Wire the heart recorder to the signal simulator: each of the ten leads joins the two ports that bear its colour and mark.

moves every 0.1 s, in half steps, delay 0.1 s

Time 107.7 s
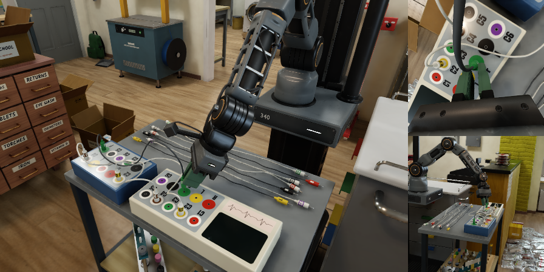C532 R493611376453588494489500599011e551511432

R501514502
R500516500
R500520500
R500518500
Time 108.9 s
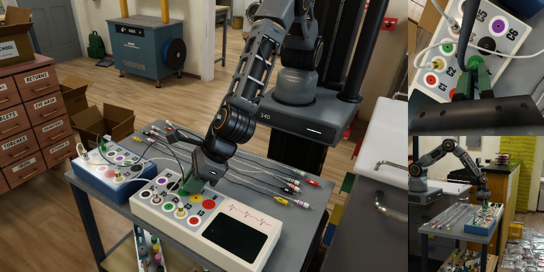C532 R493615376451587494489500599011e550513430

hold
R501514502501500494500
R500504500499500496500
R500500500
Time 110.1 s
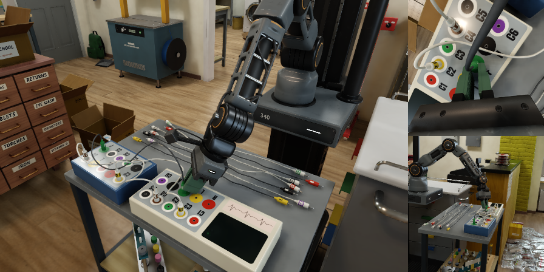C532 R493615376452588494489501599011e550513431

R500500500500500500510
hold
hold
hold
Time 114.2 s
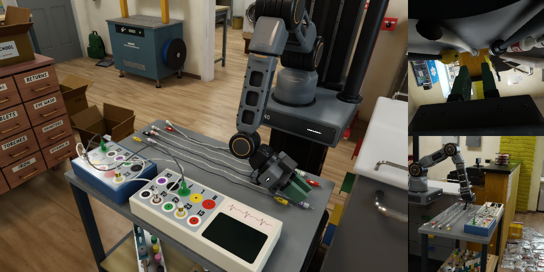C532 R566623377573547450556500583021e546520427

R501518502
R500514500
R500510500
hold
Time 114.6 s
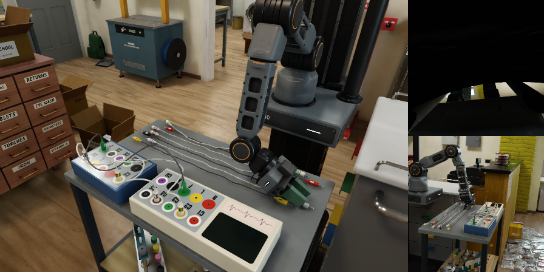C532 R566627378573547450557499582021e545523426

R498502501
hold
R500500500
R502500499500500500487
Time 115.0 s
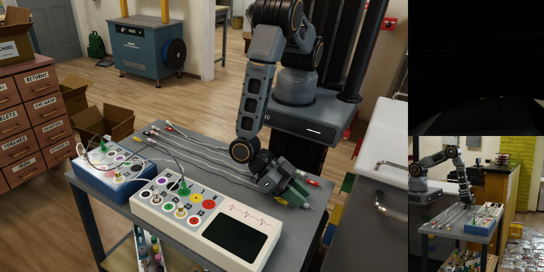C532 R566627378573547450557499582021e545523426

hold
hold
hold
hold
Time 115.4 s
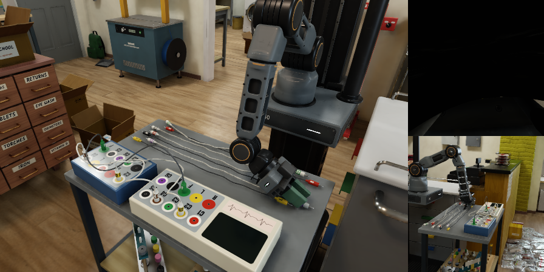C532 R566627377573547450557499582018e545523426

hold
R498494501
R500464500501498502496
R499430498503496505500
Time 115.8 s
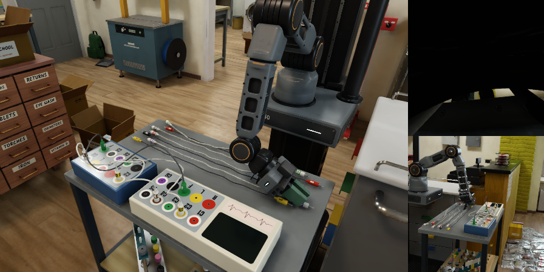C532 R566626378573547450557499582011e545523426

R496410498508490514500
R489404498511484519500
R482408498513478522500
R473414499514476524500
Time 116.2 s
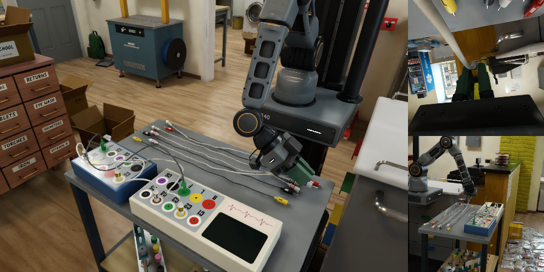C532 R564606377571558459550500587011e552508435

R461422500514478527500
R451430503512478528500
R442442504511478526500
R435450504509478528500
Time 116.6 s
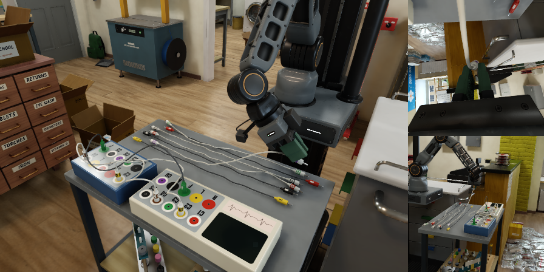C532 R555590377563575477534500594011e558498443

R430460505508478529500
R427468507508478529500
R425478508507478527500
R424486509505478528500
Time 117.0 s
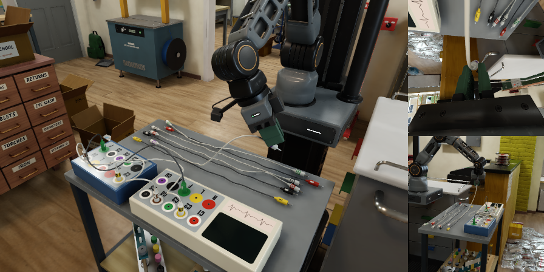C532 R540581379548587491518500598011e558497445

R424488509503476529500
R425490511502476530500
R425490511502478530500
R425490511499478530500
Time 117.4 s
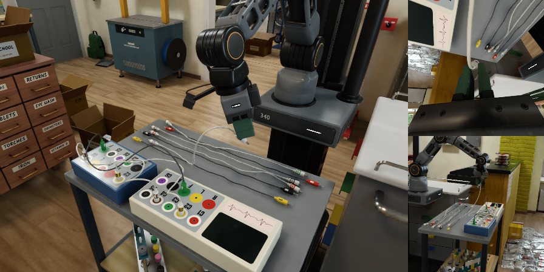C532 R525579380531595499503500600011e555499444

R425492511498478528500
R426492513498478528500
R426494513496478529500
R426494513495478531500
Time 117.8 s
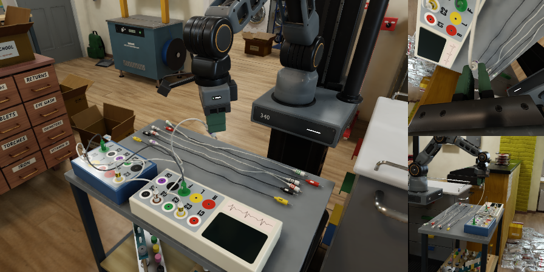C532 R509577383510599501487500599011e553499445

R424498514493478529500
R424506514492478530500
R427520514491478528500
R435534511491478528500
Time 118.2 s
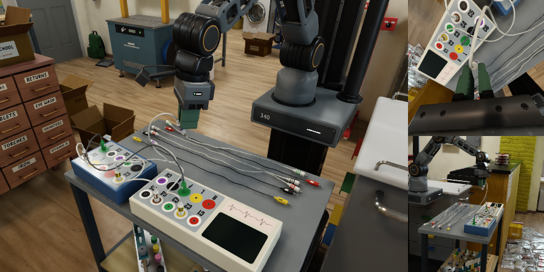C532 R490578386485599495468500595011e551499447

R447558508489480530500
R462580505486484529500
R477596502487492526500
R489600498489498522500
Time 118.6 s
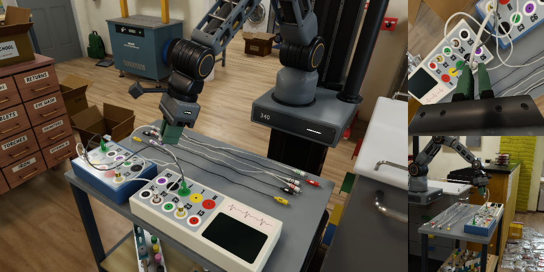C532 R479591388466593484456499590011e548500448

R497590495491498516500
R497572495
R499542498
hold
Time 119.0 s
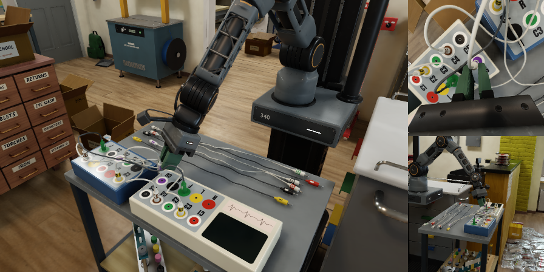C532 R478609387458588479455500589011e543507443

hold
R500500500
hold
hold
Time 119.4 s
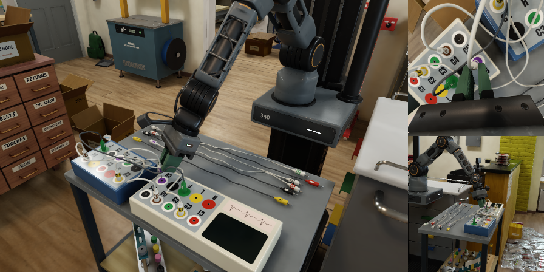C532 R478609387458588479455500589011e543508442

R501500502
hold
R500502500
R498506501
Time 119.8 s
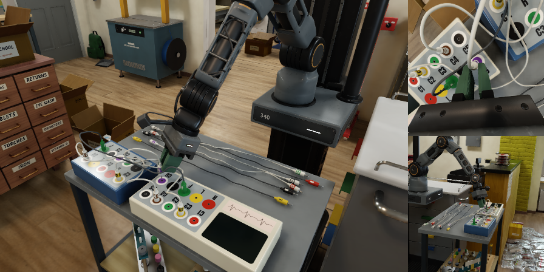C532 R478609387458588479455500589011e543508442

R500510503
R500512503
R500512500
R500512500
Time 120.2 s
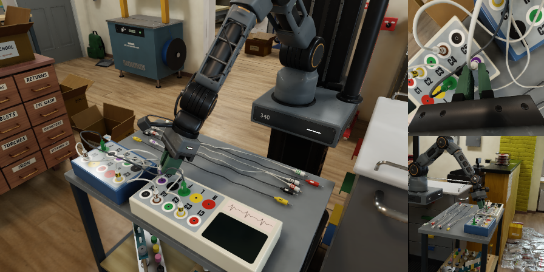C532 R478612388458589479455500589011e542509442

R500514500
R501518502
R501522502
hold
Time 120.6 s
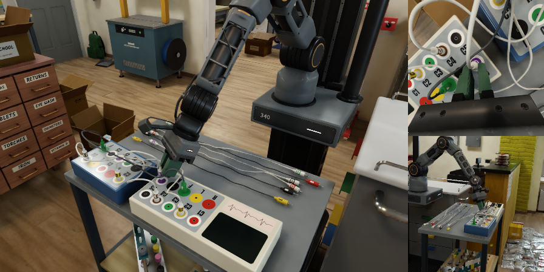C532 R478613387457588479455500589011e541510441

R500516500
hold
hold
hold
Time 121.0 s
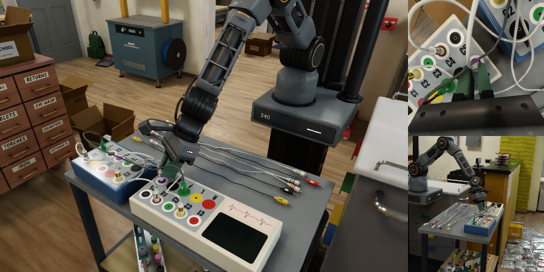C532 R478614387457588479455500589011e541510441

R501520502
R502526503502500496500
R505532504504500495500
R505538504505500494500
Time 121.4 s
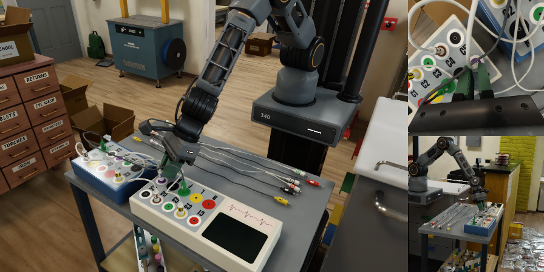C532 R478614387457588478455500589011e541510441

R505538504
hold
hold
R504524502505500494500
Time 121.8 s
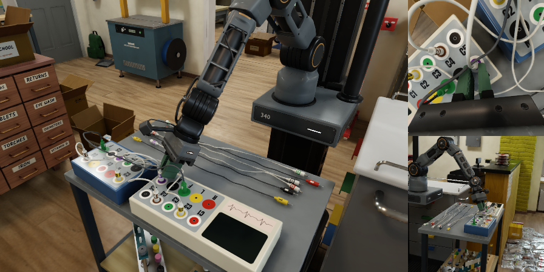C532 R478614387456587478455500589011e541511440

R503512500504500495500
R503510500
R501508502500500497500
hold
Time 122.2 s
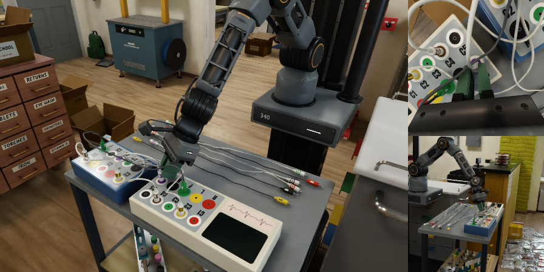C532 R478614387457588479455499589011e541510441

hold
R504518502502500496500
R505528504504500495500
R506536505505500494500
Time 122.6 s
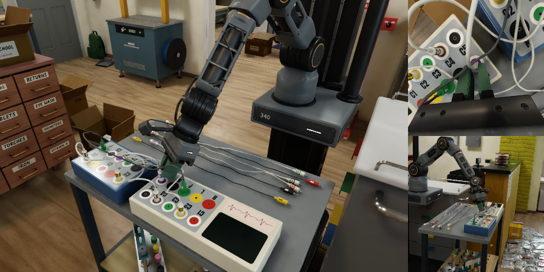C532 R478614387457588479455500589011e541510441

R508544504
R509546506
hold
R506534505506500491500
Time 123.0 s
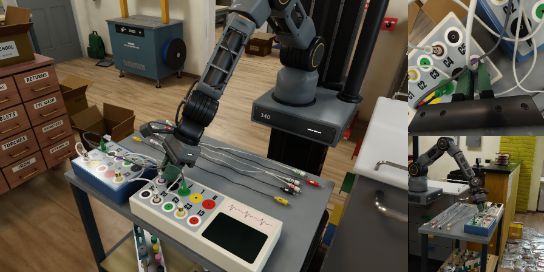C532 R478616388457587479455500589011e540511440

hold
hold
R502516503504500495500
R500500500502500496500
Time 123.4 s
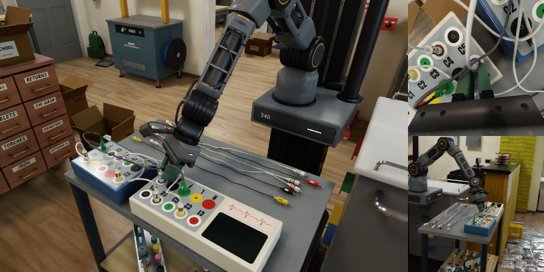C532 R478616388457588479455500589011e540511440

R500498500502502499500
hold
R500496500500500500500
hold
